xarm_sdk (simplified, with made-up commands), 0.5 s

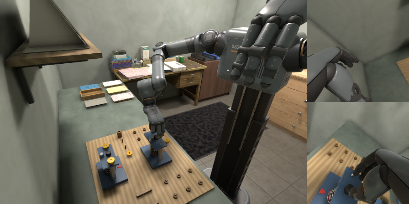R 496 -174 170, 0 1 -100, 31 95 1, 28, tips 17 25 124, 26 69 125, 6 69 125, -13 40 67. L 579 180 586, 0 0 -100, -100 -1 0, 96, tips 17 13 122, 29 -106 123, 6 -107 125, -18 -107 121. Base. Camera 917 282 674, -57 -66 -48, -76 65 1
right.set_servo_cartesian([496.3, -174.5, 170.0, 179.4, -0.1, 161.9])
right.set_gripper_position(247)
right.move_thumb(16.9, 24.7, 123.8)
right.move_index(25.5, 69.2, 125.2)
right.move_middle(5.6, 68.9, 124.8)
right.move_ring(-13.1, 40.3, 66.7)
left.set_servo_cartesian([578.6, 180.2, 586.1, 179.8, 0.0, -89.6])
left.set_gripper_position(850)
left.move_thumb(16.9, 12.6, 122.0)
left.move_index(29.1, -106.0, 123.5)
left.move_middle(5.6, -106.9, 124.6)
left.move_ring(-18.0, -107.0, 121.0)
base.move(0.0, 0.0, 0.0)

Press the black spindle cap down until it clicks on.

right.set_servo_cartesian([504.0, -159.5, 160.5, 179.4, -0.2, 161.9])
right.set_gripper_position(249)
right.move_thumb(17.0, 24.8, 123.8)
right.move_index(25.9, 69.9, 125.2)
right.move_middle(5.6, 69.5, 124.8)
right.move_ring(-13.3, 40.4, 66.2)
left.set_servo_cartesian([579.2, 180.5, 585.6, 179.7, 0.0, -89.6])
